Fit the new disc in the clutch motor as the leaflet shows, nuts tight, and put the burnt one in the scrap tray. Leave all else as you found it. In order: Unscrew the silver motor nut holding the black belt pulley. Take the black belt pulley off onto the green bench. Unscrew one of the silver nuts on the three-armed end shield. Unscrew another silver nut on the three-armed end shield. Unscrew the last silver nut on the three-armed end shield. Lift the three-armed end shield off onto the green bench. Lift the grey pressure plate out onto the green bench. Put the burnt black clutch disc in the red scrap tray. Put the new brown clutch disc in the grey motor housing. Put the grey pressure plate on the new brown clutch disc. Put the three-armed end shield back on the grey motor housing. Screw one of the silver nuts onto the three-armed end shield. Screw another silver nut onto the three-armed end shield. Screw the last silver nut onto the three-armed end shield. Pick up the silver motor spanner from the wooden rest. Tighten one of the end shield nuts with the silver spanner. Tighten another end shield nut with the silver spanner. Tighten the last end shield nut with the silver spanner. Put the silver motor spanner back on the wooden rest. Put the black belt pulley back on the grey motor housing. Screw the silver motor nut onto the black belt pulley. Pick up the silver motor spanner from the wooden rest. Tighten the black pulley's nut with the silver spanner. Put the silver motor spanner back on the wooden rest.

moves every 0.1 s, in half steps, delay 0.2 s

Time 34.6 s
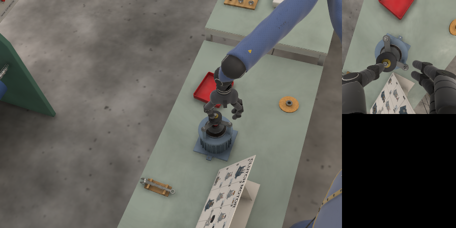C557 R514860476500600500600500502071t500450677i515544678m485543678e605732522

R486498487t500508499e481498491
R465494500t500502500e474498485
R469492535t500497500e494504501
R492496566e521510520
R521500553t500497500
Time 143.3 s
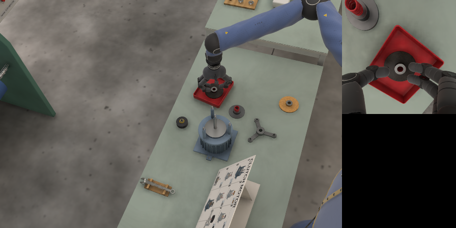C557 R510913550500600500400500499041t500468658i515531660m485531660e611786549

R620486463e608500523
R625492461e608504519
R623496461e611512518
R623498461e610512511
R625500459e612518508
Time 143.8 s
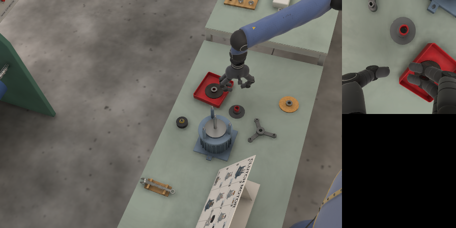C557 R538907542499600501400499499041t500468658i515531660m485531660e639782555

R625500459e615526504
R625500461e616526498
R625502461e617530492
R618500462e616536488
R608500464e608538485
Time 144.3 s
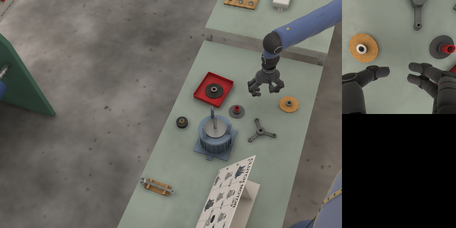C557 R572907532499600500400499499041t500468658i515531660m485531660e671787557

R580500474e580530486
R552500483e553522489
R524500490e527510495
R507498495
hold
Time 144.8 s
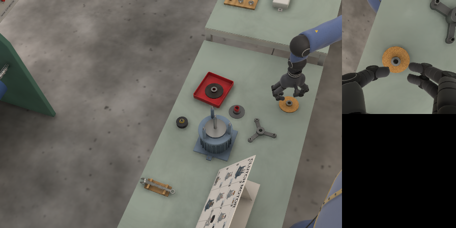C557 R596907525499600500400499499041t500467658i515531660m485531660e696795553

hold
R503506496
R505518495
R505534495
R503544492
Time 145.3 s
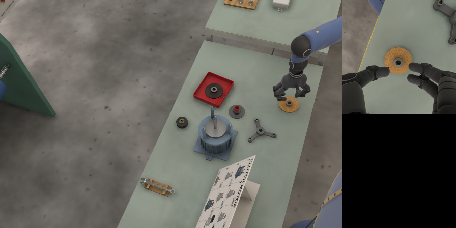C557 R597908524500600500400500499041t500467658i515531660m485531660e696795553

R503542492
R503534494
R500520498
R500510498
hold
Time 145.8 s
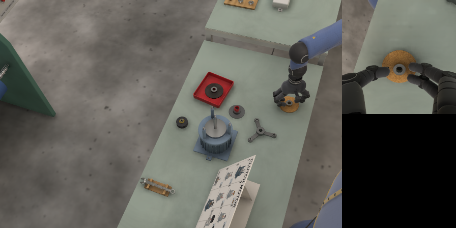C557 R598919523501600500400501499041t500467658i515531660m485531660e694798554

hold
hold
hold
Rt500506500i500496500m500496500
Rt500507500i500495500m500495500
Ri500495500m500495500
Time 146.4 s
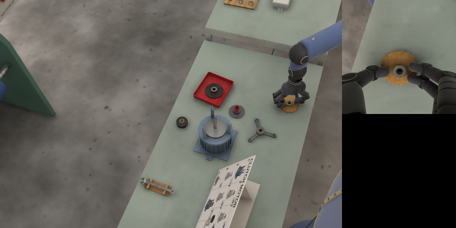C557 R598921523500600500400500499040t500468658i515531660m485531660e694799554

Ri500495500m500495500
Ri500495500m500495500
Rt500502500i500495500m500495500
Rt500502500i500495500m500495500
Rt500503500i500495500m500495500
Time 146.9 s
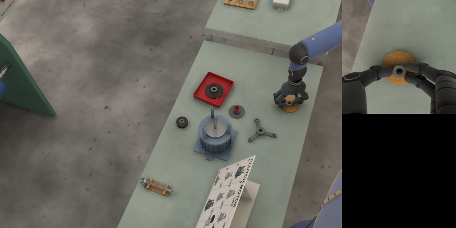C557 R598921523500600500400500499026t500475658i515523660m485523660e694799554

Rt500499500i500495500m500499500
Rt500502499i500498499m500497499
Rt500509495i500493496m500492496
Rt500513494i500491495m500490495
hold
Rt500514494i500489495m500488495
Rm500488494
Rt500514493i500488494m500487494
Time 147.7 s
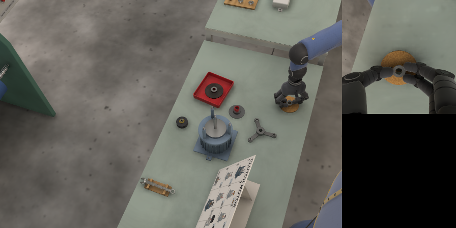C557 R598921523500600500400500499021t500476658i515519660m485520661e694799554

Rt500515492i500487493m500486493
Rt500517491i500485492m500484492
R501494496t500518491
R497486495
R485468491t500518490m500484491e496484501
R471452483e477472504
R452440473e452462508
R437434466e431458510
R427434465e421452508
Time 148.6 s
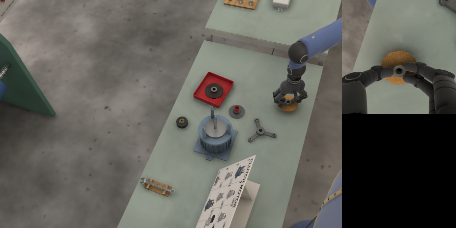C557 R595915522500600500400500499020t500477659i515520661m485520661e691795554

R423434462e420450504
R423434462e423454500
R425434462e425452497
R425432462e426452493
R426432460e427452489
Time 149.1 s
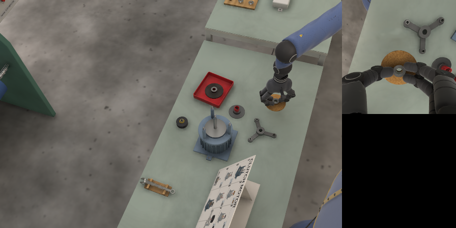C557 R576898513500600500400500499020t500477659i515520661m485520661e668782556

R426434460e427434479
R425434462e428422471
R423434462e434434472
R425434462e436454474
R426434460e436458472
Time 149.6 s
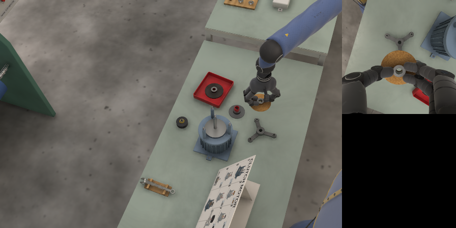C557 R555880503501600500400501499020t500477659i515520661m485520661e646763550

R424434460e437452466
R422438460i500484491e435432452
R420442459e434434450
R414454456e425460456
R407470453e416482461
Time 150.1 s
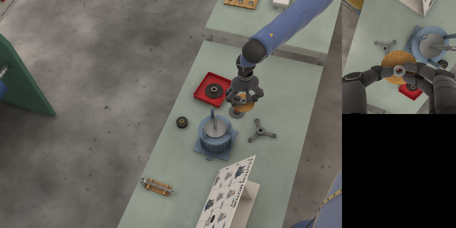C557 R534863493501600500400501499020t500477659i515520661m485520661e626747540

R405486453e412494460
R412496456e417502463
R435502466e439506475
R463502477
R486500489
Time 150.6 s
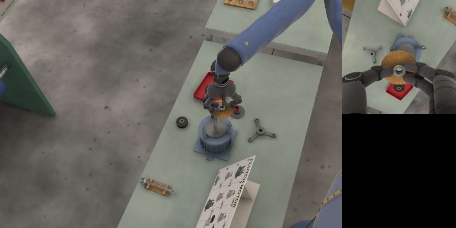C557 R510857481501600500400501499020t500477659i515520661m485520661e603740527

hold
hold
R501500496
R501506496
R500518498
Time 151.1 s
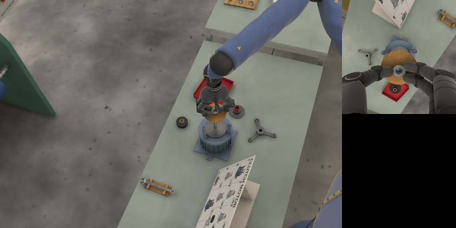C557 R504857478500600500400500499020t500477659i515520661m485520661e598740525

R500526498
R500530498
R500530498
R501522496
R501514496e495508503
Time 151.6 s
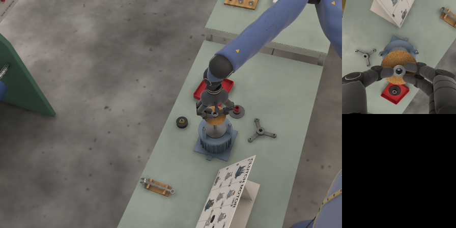C557 R504863478500600500400500499020t500477659i515520661m485520661e596744526

hold
R501498496
hold
hold
R500496498500502500500
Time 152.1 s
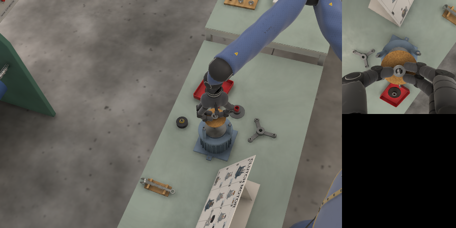C557 R504867478500600500400500499020t500477659i515520661m485520661e595746526

hold
hold
R503500496t500517491i500483490m500483491
R503506496
R500516498
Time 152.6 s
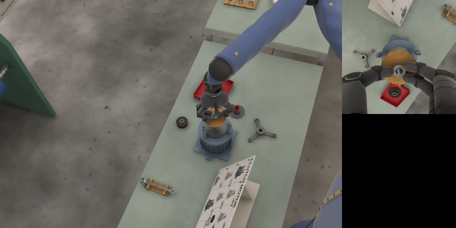C557 R504867479500600500400500500020t500477659i515520661m485520661e595746527

R498528498
R500546498
R502558498e484534509
R502560498
R500554498
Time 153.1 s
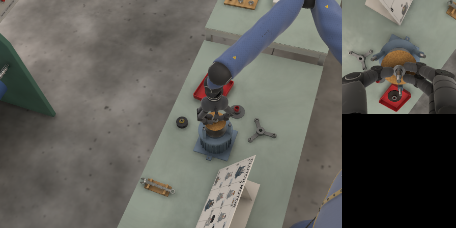C557 R504876478501600500400501500020t500477659i515519661m485520661e593750528

R500542498
R502526498
R502514498
R500506498
hold
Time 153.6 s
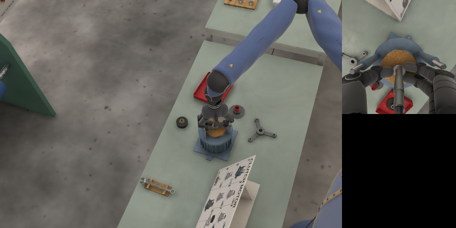C557 R504888479501600500400501500020t500477659i515519661m485520661e589758529

hold
Rt500509496i500491496m500491496
Rt500501500i500499500m500499500
Rt500498500i500502500m500502500
Rt500497500i500503500m500503500
Rt500496500i500505500m500505500
Rt500492502i500510500m500509500
Rt500490500i500510499m500509499
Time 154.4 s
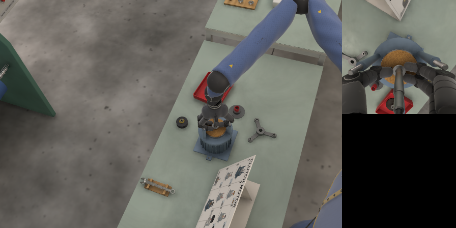C557 R504889479500600500400500500023t500475658i515521661m485521661e589759530

Rt500495500i500507499
Rt500500499
Rm500501500
hold
hold
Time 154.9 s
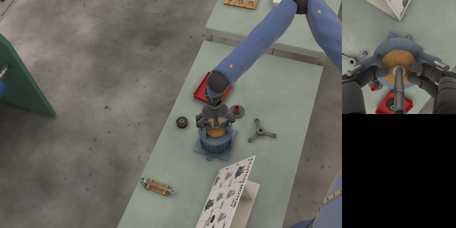C557 R504889479500600500400500500041t500467658i515531660m485531660e589759530

Ri500499500
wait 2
R501480496e505488497
R501458496
R501426496
R502402498e528450491
R505388505e535440486
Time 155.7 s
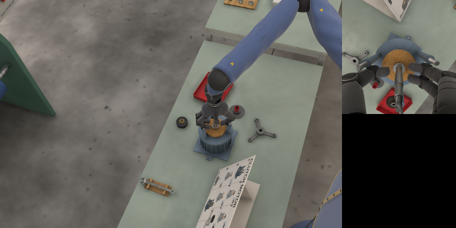C557 R504883478500600500400500500040t500468658i515530660m485531660e590756529

R510394512e540446491
R527420533e554464506
R543450556
R559484580
R565510589e580516543
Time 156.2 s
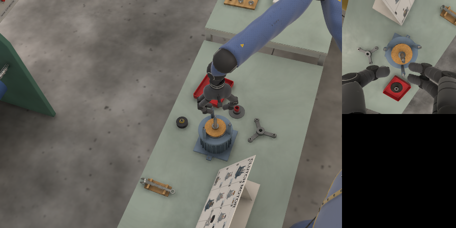C557 R509858484500600500400500500040t500468658i515530660m485531660e602741527

R565538583e570528543
R556558571e554540540
R545582557e536554539
R537600545e520562536
R530610536e510566534
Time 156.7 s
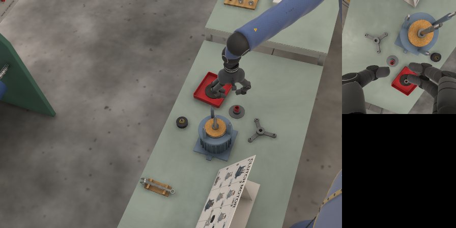C557 R524867506500600499400500500040t500468658i515530660m485531660e622747538

R525612529e503564529
R524608525e501564527
R520598522
R514574515e504566523
R509546508e510562522
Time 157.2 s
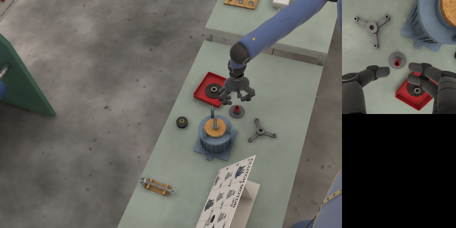C557 R532897516501600499400501500040t500468658i515530660m485531660e624763546

R504518503502500502500e512540514
hold
R501498496
hold
R500500498
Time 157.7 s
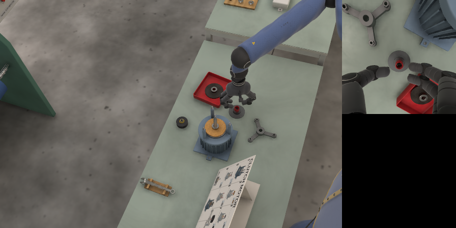C557 R533906518500600500400500500040t500468658i515530660m485531660e626774550

R500508498
R503518496
R501532496
R501544496e496546511
R501544496e500558514
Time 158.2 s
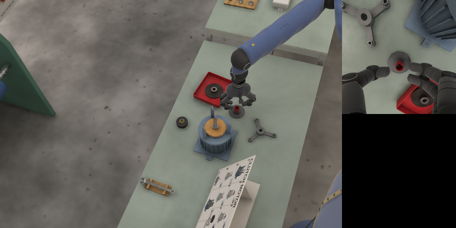C557 R534910518500600500400500500040t500468658i515530660m485531660e625776551

R500536498e500548510
R500520498
R501508496
R501500496
hold
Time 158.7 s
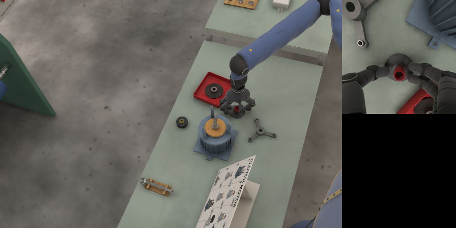C557 R533920518500600500400500500040t500468658i515530660m485531660e624786553

hold
Rt500505500i500495500m500495500
hold
Ri500495500m500495500
Rt500503500i500495500m500495500
Ri500495500m500495500
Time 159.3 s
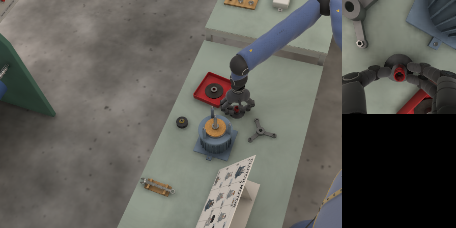C557 R533920518500600500400500500032t500472658i515526660m485527660e624786553

Rt500502500i500495500m500495500
Rt500497500i500495500m500499500
Rt500502499i500498499m500497498
Rt500509496i500493497m500492496
Rt500513494i500491495m500490495
hold
Rt500514494i500489495m500488495
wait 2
R500494498t500513494
R500488498t500515493i500487494m500486494
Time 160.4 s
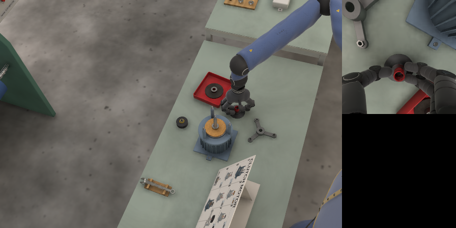C557 R533920518500600500400500500026t500474659i515521660m485523661e624786553

R499474496t500516492i500486493m500485493
R499460496t500518490i500485492m500484492
R497452493m500484492
R497448491t500519489e507476497
R495446491e503472494
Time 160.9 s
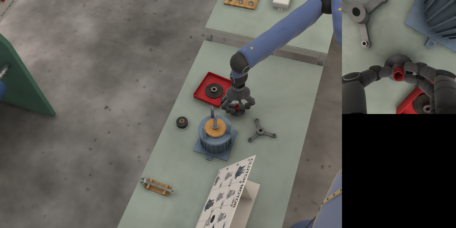C557 R533914518500600500400500500026t500473659i515521660m485523661e625784553

R493446493e501474494
R495448491e501478494
R495446491e503478494
R495448491e503478494
R494448491
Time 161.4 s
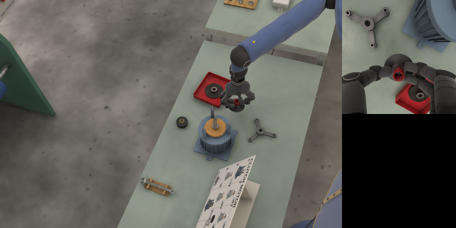C557 R532901516500600500400500500026t500473659i515521660m485523661e626777551

R494448489
R494448487
R491448484
R491448484e494476491
R491448484e494470489
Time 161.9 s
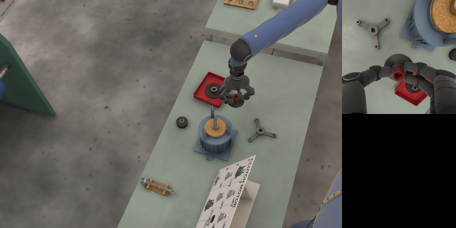C557 R530888514500600500400500500026t500473659i515521660m485523661e627770550

R489448484e493456482
R489450482e490446476
R489448482e492454478
R487448479e493470484
R485448479e490478488
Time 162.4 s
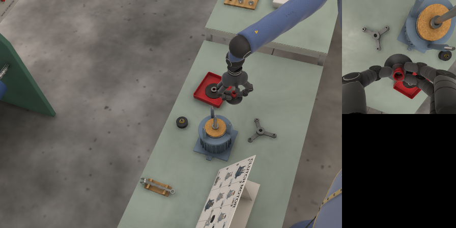C557 R527875510500600500400500500026t500473659i515521660m485523661e625759545

R484450477e486480487
R483452471e483474483
R476454463e475452467
R471456458e470448462
R466460451e463464467
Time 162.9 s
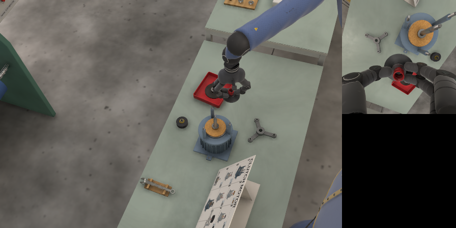C557 R523863504500600500400500500026t500473659i515521660m485523661e622750540

R463470447e458482474
R458480442e448490474
R455488435e440494471
R455494433e440498471
R460500440e447502476
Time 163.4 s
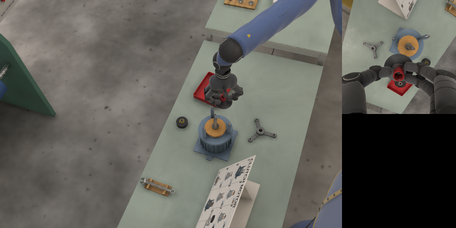C557 R513855490500600500400500500026t500473659i515521660m485523661e611741531

R473500459
R486500475
R496500489
hold
hold
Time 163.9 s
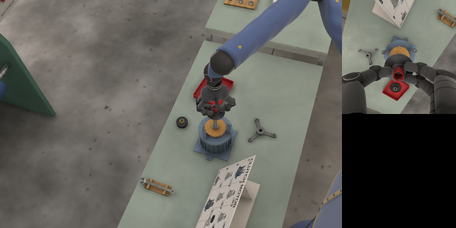C557 R505856479500600500400500500026t500473659i515521660m485523661e599740525

hold
R499500496
R499506496
R499514496
R499524496
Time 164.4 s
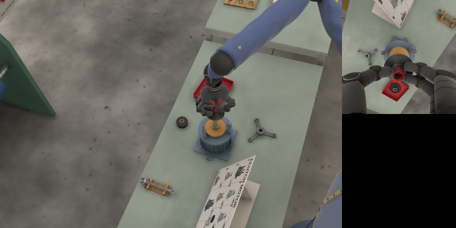C557 R504857478500600500400500500026t500473659i515521660m485523661e599740525

R501530496
R500530498
R500520498e493512503
R503512496
hold
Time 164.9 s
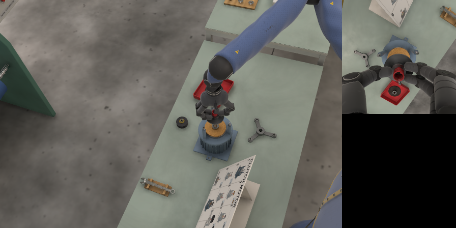C557 R504865478500600500400500500026t500473659i515521660m485523661e596745526

hold
hold
R498496498
hold
hold
R501496496500498500500
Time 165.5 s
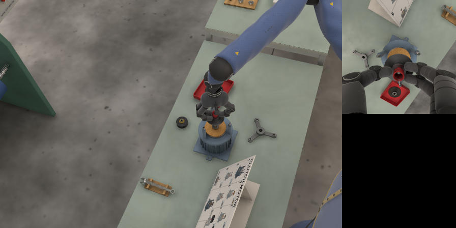C557 R504866478500600500400500500026t500473659i515521660m485523661e596745526

Rt500519488i500486493
hold
hold
R500498498
R500502498
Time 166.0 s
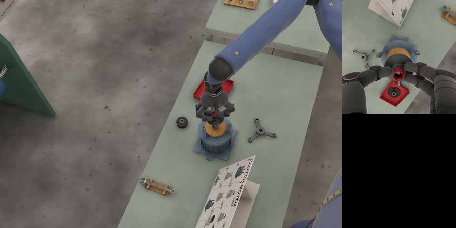C557 R504866478500600500400500499026t500473659i515521661m485523661e596745526

R501510496
R501520496
R503536496
R503558496t500518492i500484492
R498558498e482534509
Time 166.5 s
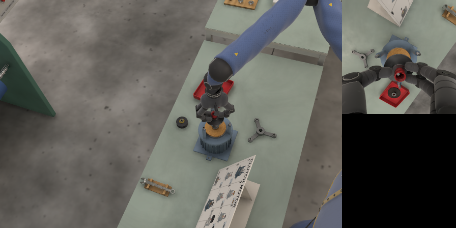C557 R504868478500600500400500499026t500474657i515522661m485524661e595747527

R498542498e487524506
R500526498e491520505
R500516498e495516505
R500506498t500519488i500486492e497510504
R500502498e498508502
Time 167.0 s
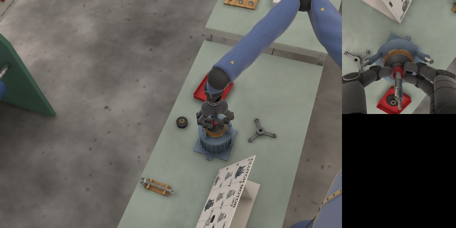C557 R504882478500600500400500499026t500473660i515521661m485522661e591754528

hold
hold
hold
R500502498t500510495i500493496m500492496
Rt500501500i500499500m500499500
Rt500498500i500502500m500501500
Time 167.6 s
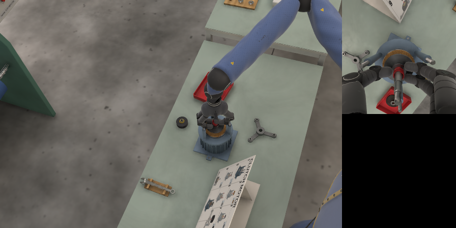C557 R504883478500600500400500499026t500473659i515521661m485523661e590755528

Rt500497500i500503500m500503500
Rt500496500i500505500m500505500
Rt500492500i500509500m500508500
Rt500494500m500506499
Rt500498500i500505499
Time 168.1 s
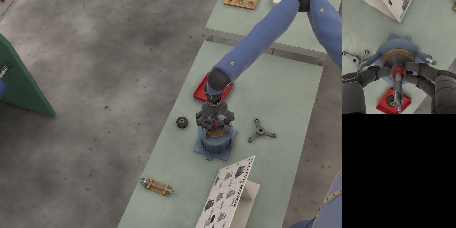C557 R504884478500600500400500499033t500470659i515525661m485526661e590755529

Rt500502500
hold
hold
R500480498
R500460498
R501428496e518464491
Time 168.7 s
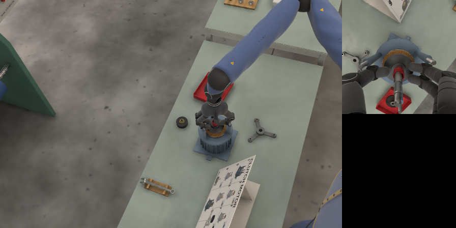C557 R504883478500600500400500499041t500468659i515531660m485531660e591755529

R503406496e525450486
R514402502500496500500e536448490
R533414510500488498500
R559440523500476498500
R584470531500466500500
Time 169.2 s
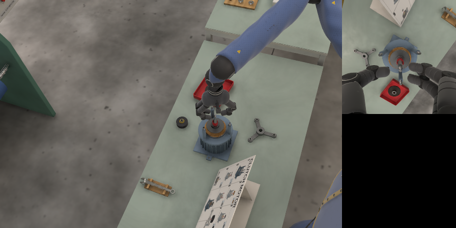C557 R506862479499600500400499497041t500468659i515531660m485531660e598744527

R599498538500462500500e595500539
R603520539500460498500e591510538
R594546533500464498500e575526538
R580566529500468498500
R563586523500474498500
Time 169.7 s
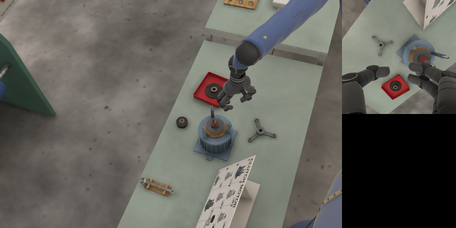C557 R530860489499600500407499464041t500468659i515531660m485531660e621741535

R552600517500480498500e518560536
R542610514500484498500e507562532
R537610511500486500500e501566529
R535606508502488500500e501566529
R529594507502490500500
